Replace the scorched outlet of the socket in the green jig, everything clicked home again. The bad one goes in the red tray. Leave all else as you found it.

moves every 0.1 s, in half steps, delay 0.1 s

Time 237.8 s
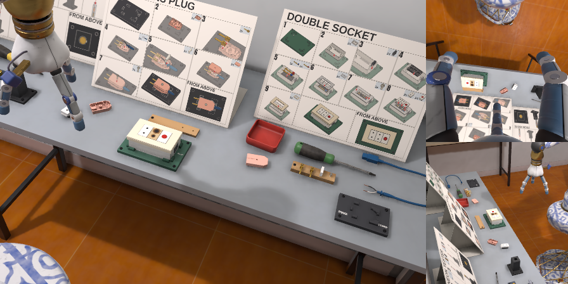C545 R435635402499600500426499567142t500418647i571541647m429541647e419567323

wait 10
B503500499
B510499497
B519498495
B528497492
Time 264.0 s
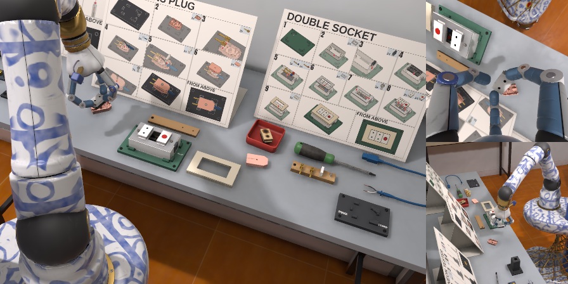C545 R447679454526596488413528541035t500480629i526509631m474509632e439582391

R600500453499490503500
R597498452499492503500
R596500454501494502500
R591504457500496500500
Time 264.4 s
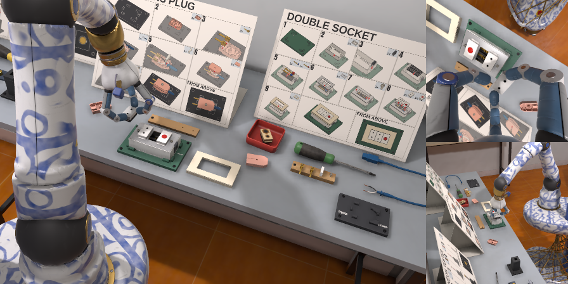C545 R468679444524597491410526535035t500480629i526509631m474509632e448576382

R567514468
R542524481
R518518491
R505506497500500500500
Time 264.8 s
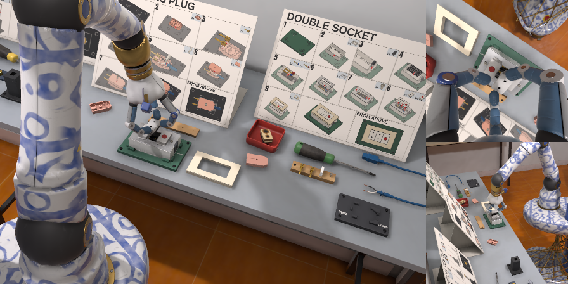C545 R481683439524597491409526534035t500480629i526509631m474509632e453575380

hold
hold
hold
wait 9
R504506500501498502500
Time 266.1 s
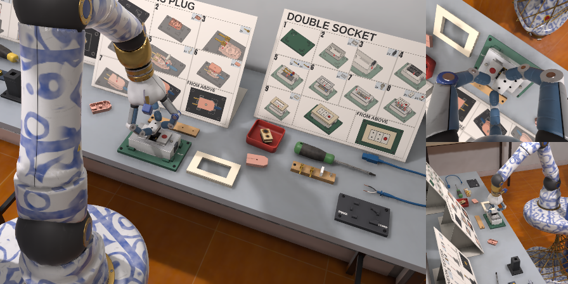C545 R481683438524597491409526534035t500480629i526509631m474509632e453575380

R506512499502498503500
R503514498502498503500
R502514499
R500508500
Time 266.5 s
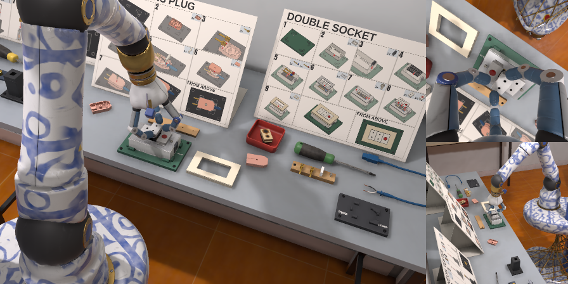C545 R482686438522597492409524533035t500480629i526509631m474509632e454575380

hold
R500500500
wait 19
R500502500
R500504500
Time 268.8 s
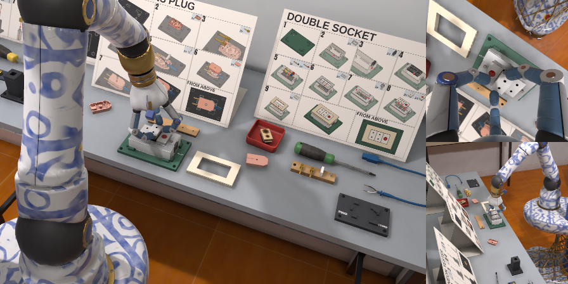C545 R482686438522597492409524533035t500480629i526509631m474509632e454575381

R500506500
R499510498
R499510498
R500508500
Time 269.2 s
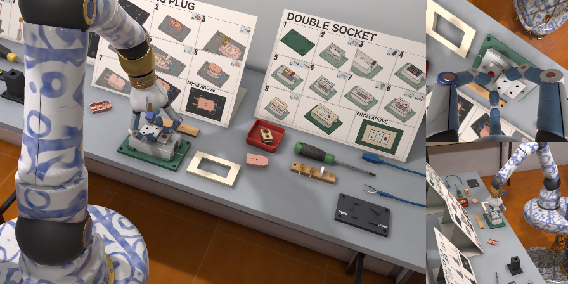C545 R482687438522597492409524533035t500480629i526509631m474509632e454576381

hold
R502502499
hold
hold
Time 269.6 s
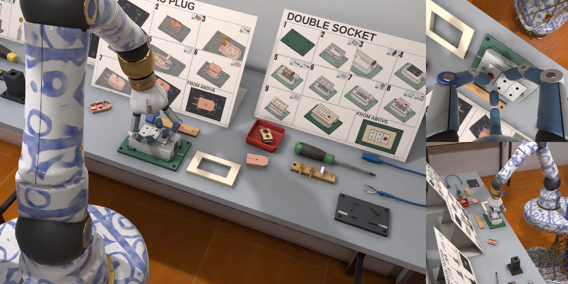C545 R482689438522597492409524533035t500480629i526509631m474509632e454576382

hold
R500504500
R500508500
R500512500498500501500
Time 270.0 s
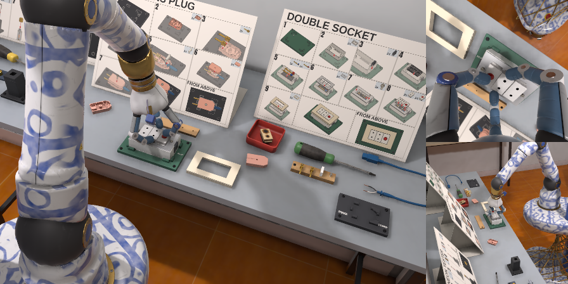C545 R482689438522597492409524533035t500480629i526509631m474509631e454576382

R500516500
R502518499
R502516499
R502516499i487501496e492506510
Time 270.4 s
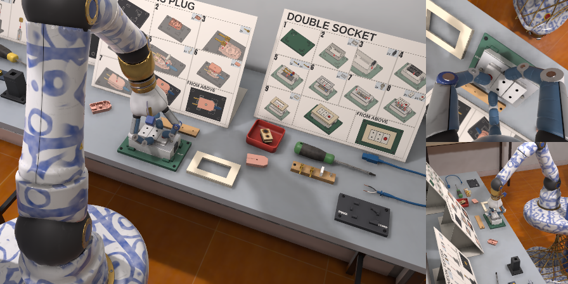C545 R482690438522597492408523533034t500480629i526507629m474506629e454577383

R502518499i487501497
Rm513501497
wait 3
R503508498
R503500498
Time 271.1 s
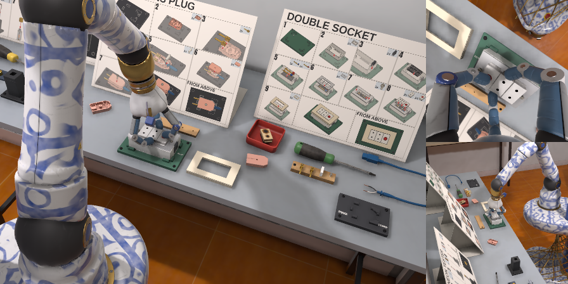C545 R482691439522597492408523533034t500479628i527507629m474506629e453577384

R503494498
R502492499i487500496
R502492499m514499495
R500492500i487498494
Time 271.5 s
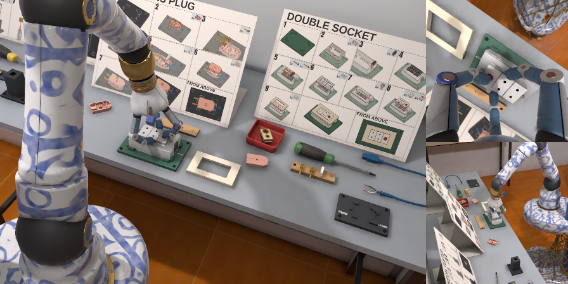C545 R482690438522597492408523533035t500479629i526509631m474509631e453577383

hold
Rm514498493
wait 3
R500498500i488496493m513496493
R500500500t500498501i490498495m510498495
Rt500493502i497501498m503501498
R500496500t500492504i499503501m501505501
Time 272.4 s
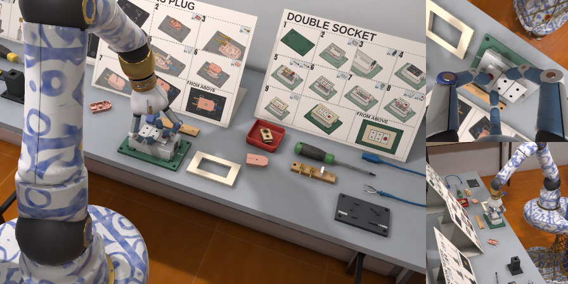C545 R482689438522597492408524533035t500479629i526509632m474509632e453577383

R503474498t500489505i505506504m495509504
R512450493501500502500t500489509i511511512m488511512
R540440481503500505500t500485514i515513515m484512515
R569446472505502511500t500483511i515511510m485510510
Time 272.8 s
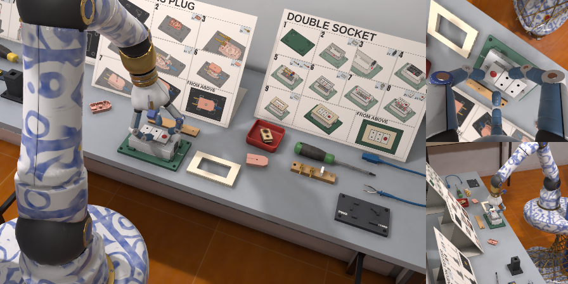C545 R483684438522597492408523533052t500467635i530515637m470517637e454575379

R592468463505502516500t500482506i512508504m488508504
R601488458505502520500m493504500
R604500456505502520500
R604504456506502517500t500497500
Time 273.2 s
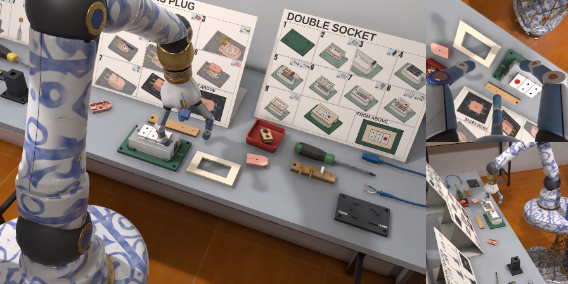C545 R500677431511599496407511534092t500447647i547527647m453527647e461572372

R593522460506500513500
R576542468502500508500
R547552481502500503500
R516548492
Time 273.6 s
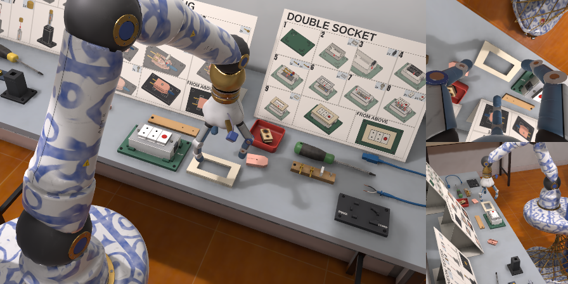C545 R520681423500600499406500535096t500444647i548528647m452528647e472575374

R501530497
hold
hold
hold
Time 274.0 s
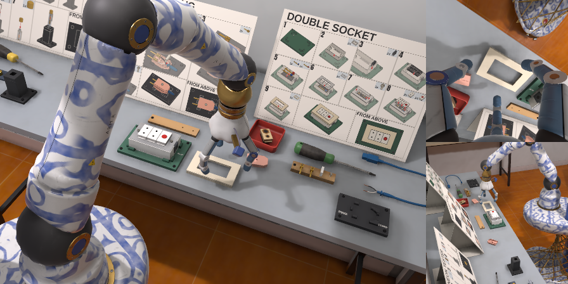C545 R522688422500600500406500535096t500444647i548528647m452528647e475578377

R498524501
R497546502t500503500i498499500m502498500e508516525
R496550500t500509500i493496500m507496500
R497538499t500512499i490494499m510494499
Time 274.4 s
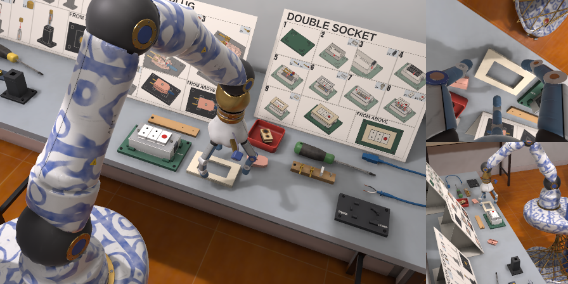C545 R522693422500600500406500535095t500444647i548528647m452528647e476579379

R499522498t500510498i490494497m510494497
R500508500t500510493i495497497m506497497
Rt500501501i497499501m503498501
Rt500504501i492496501m508496501
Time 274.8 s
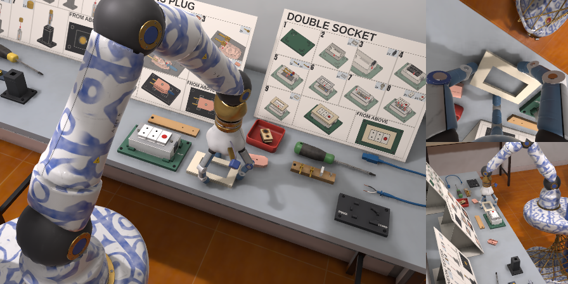C545 R521698422500600500406500535079t500454645i542524645m458524645e477581381

Rt500506502i486493500m513494500
hold
hold
R500484500
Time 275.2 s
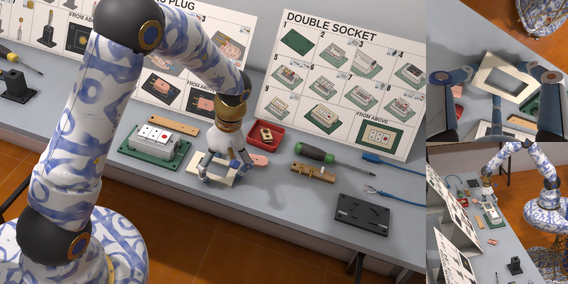C545 R521698422500600500406500535077t500456646i542523646m458523646e477581381

R500462500i487495499
R497436502
R490422503500502500500m513495499
R470422511503502501500
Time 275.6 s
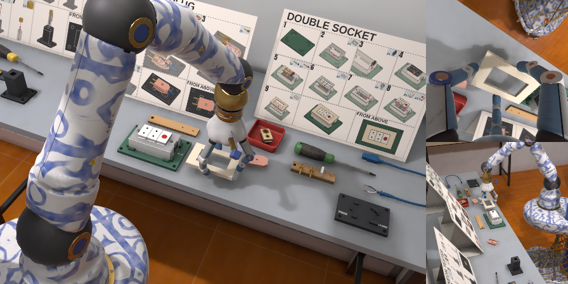C545 R521689422500600500406500535077t500456646i542523647m458523646e474578378

R447434521505500501500
R426460529508498502500
R416486535508498502500
R408498537507498503500i486496498m514496498
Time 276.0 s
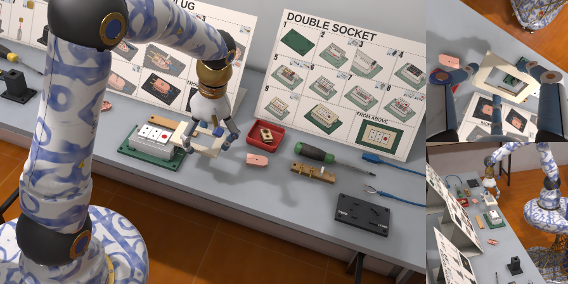C545 R509677427500600505406498535077t500456646i542523647m458523646e466573370

R407500535507500503500
R413506534507500503500
R423514531
R447526521
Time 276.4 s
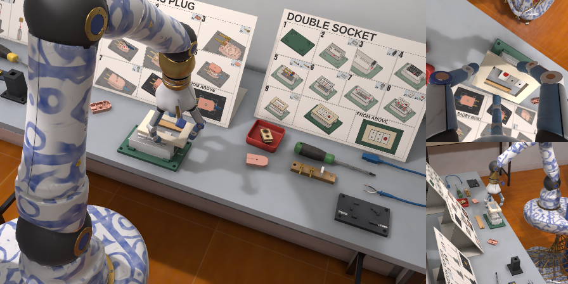C545 R489678435499600509406495535077t500456646i541523647m459523646e461571368

R475532508
R492522502
hold
hold
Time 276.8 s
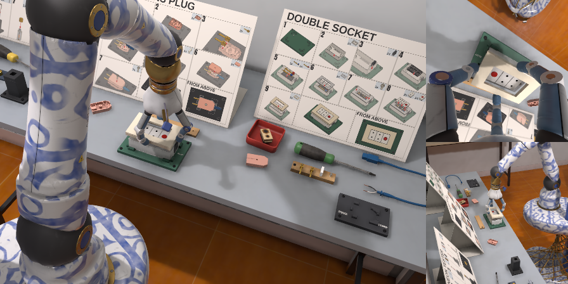C545 R484683437498600509406495535077t500456646i541523647m459523646e460572371

hold
R502502499
R503506501503500501500
R504510502
R503510501501498502500
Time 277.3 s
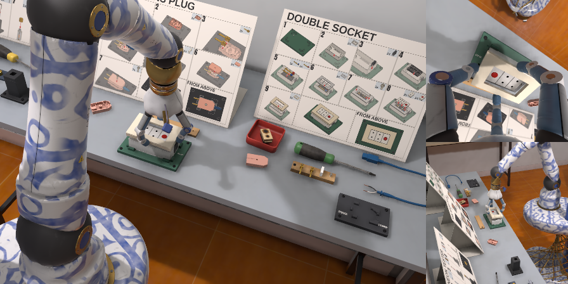C545 R484684437498599510406494535077t500456646i541523647m459523646e460572371

R500510500
R499508503
R497504507
R497502507497500499500
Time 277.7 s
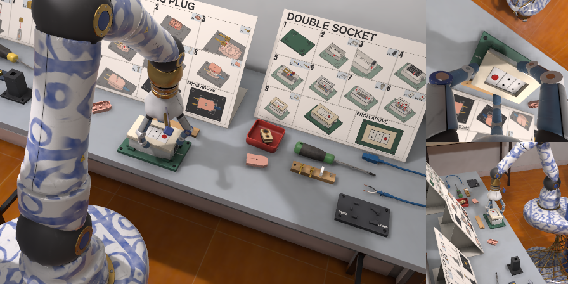C545 R484686437497599510406493534077t500456646i542523647m459523646e461573372

R498502504492500498500
R499504503487500498500
R501506502486500497500t500505500i486497498m514497498
R501506502489500497500
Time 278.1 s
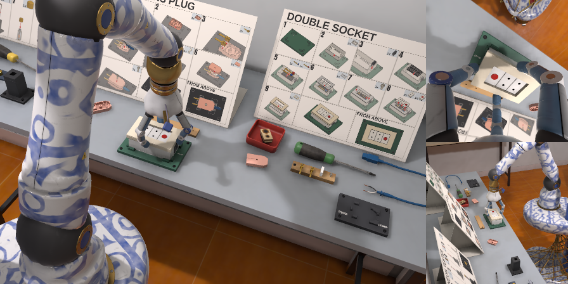C545 R484687438498600504406497534077t500456646i541523647m459523646e461574375

R500502500
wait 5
R498500501
hold
hold
R500502500t500503500i490498499m510498499
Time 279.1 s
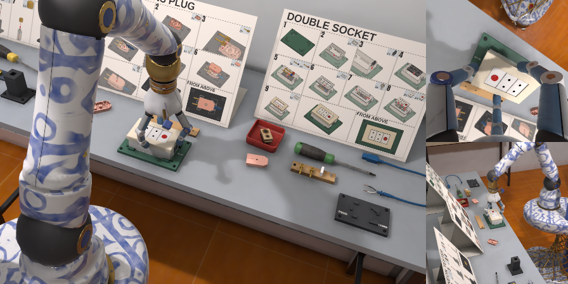C545 R484687438499600500406499534079t500455647i543524647m458524647e461575378

Rt500501500i497499500m503499500
Rt500499500i501500500m499500500
Rt500499500i501501500m499501500
R500500500t500498500i501501500m499501500
R500496500t500497500i502502500m498502500
R500490500t500493500i504503500m496503500
R500484500499502498500t500494500
R499484498i501501500m499501500
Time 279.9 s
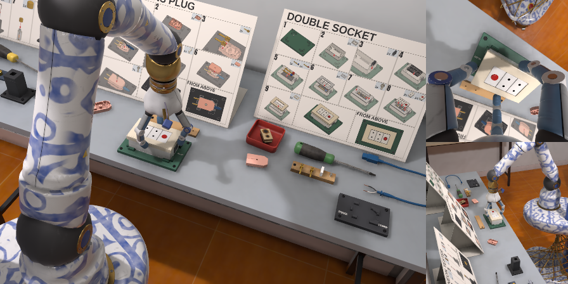C545 R484687438499600500406499534085t500451647i545526647m455526647e461575377

R497484499t500504500i497499500m503498500
R494488501t500510498i492495500m508495500
R489494505t500512495i490494497m511494496
R487500506t500505498i490494494m510495494
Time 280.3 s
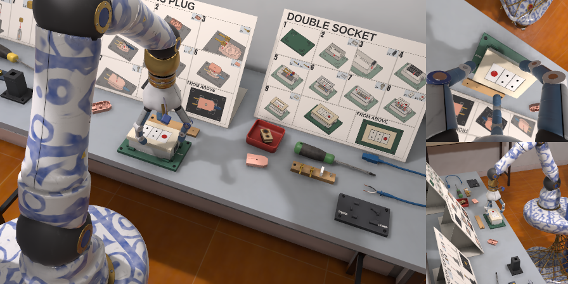C545 R484684438500600500406500535083t500452647i544525647m456525647e460574376

R489502505t500504496i496498498m504498497
R494502501t500501500i498499500m501499500
R499504498t500506498i495497500m505497500
R500510500t500502499i498499499m502499499
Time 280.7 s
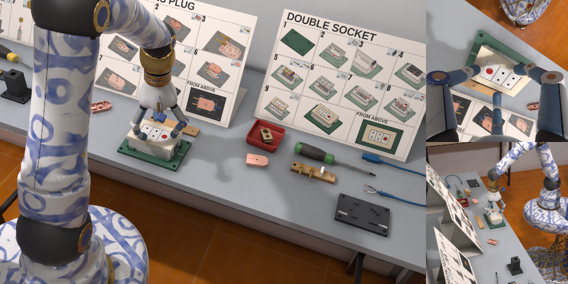C545 R481684439500600500406500535065t500460642i536521643m465520642e459574376

R500514500t500504498i495497498m505497498
R500516500t500505498i493496498m507496498
R502516499t500498499i502501498m498501499e495504510
R503518501t500496500m496503500
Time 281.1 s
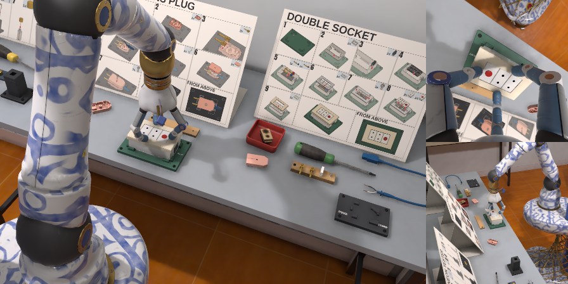C545 R481686438499600500406499535053t500466640i531518641m471517641e459575378

R501520502i504502500m494504501
R501522502t500495502m493504502
R501522502t500494503i504502502m492504502
R501524502i504502503m491505503
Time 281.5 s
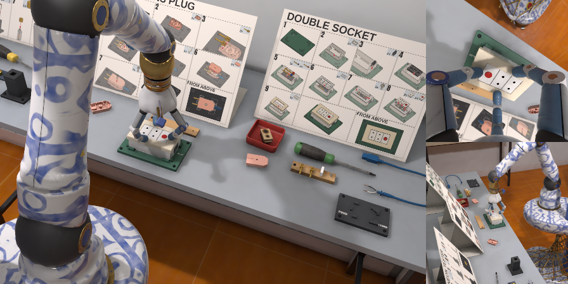C545 R481687438500600500406500535055t500465639i532519639m471517639e459575378

R501524502t500494503i505502503m490505503
R501524502500498500500i505502504m489505504
Rt500493503m488505504
Ri506503504m487506504
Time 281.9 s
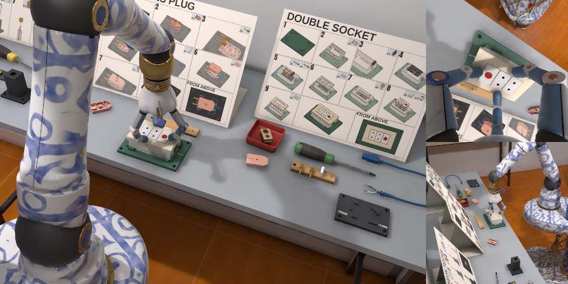C545 R481687438500600500406500535056t500464639i532519639m470518639e459575378

Ri507503505m486507505
R501522502t500494502i508503505m485507505
R501512502t500492505i511505509m481509508
R501502502t500496502i510504507m483509506
R501498502t500494505i516508509m477512508
R500496500t500492504i523512506m475513504
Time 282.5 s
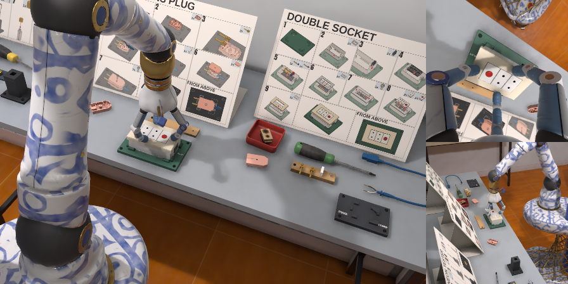C545 R481686439499600501406499535065t500458642i532519643m464521643e459574377

R502496496t500490504i526514504m488507502
R506500494t500492502i524513500m504498499
R511500495i501501498m510495499
R512502497i491495498m509496499
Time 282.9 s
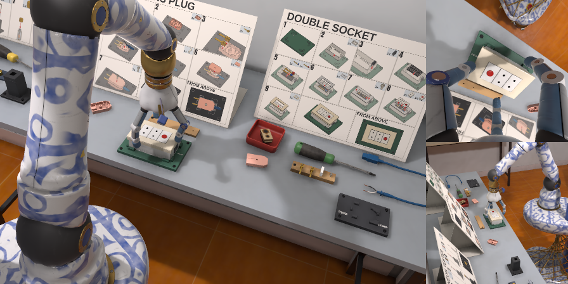C545 R482685438500600500406500535104t500448647i558533649m447530647e459574377

R506508499i489494498
R502514499t500501500i503502499m501500500
R500516500t500506500i502502500m505497500
R500514500t500507500i497499500m509494499
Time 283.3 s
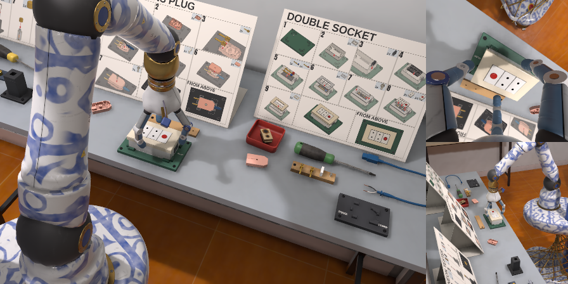C545 R484686438500600500406500535093t500447647i549528647m453527647e460575378

R500510500t500507500i490495500m510494498
Rt500510494m505497498
R499504498t500499500i490494500m498501501
Ri490494495
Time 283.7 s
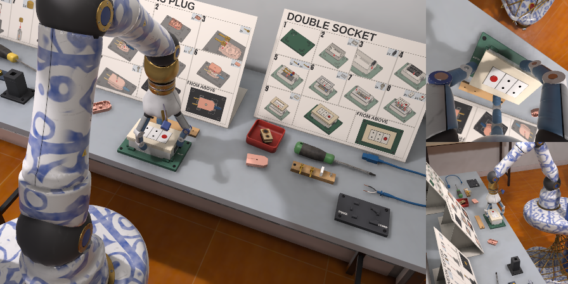C545 R484689438500600500406500535081t500454646i545526647m458524646e460575379

Rt500505500i499499500m508496500
R500498500t500512497i494497499m515492497
R501496502t500516496i489495499m520490495
R500494500t500515497i484492498m520489496
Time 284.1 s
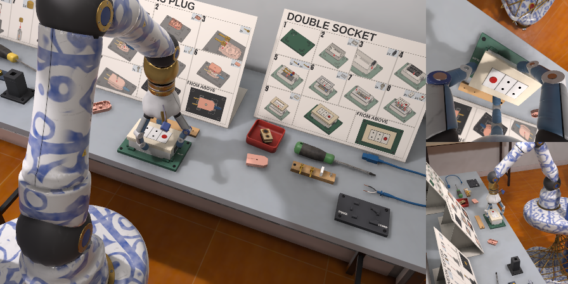C545 R484689438500600500406500535078t500455645i542523646m458523646e460575379

Rm519490496
Rt500514497
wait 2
Rt500507499i492496499m510495499
R497498499t500501500i499500500m500500501
R497500499t500499501i501501500m499501500
R500496500
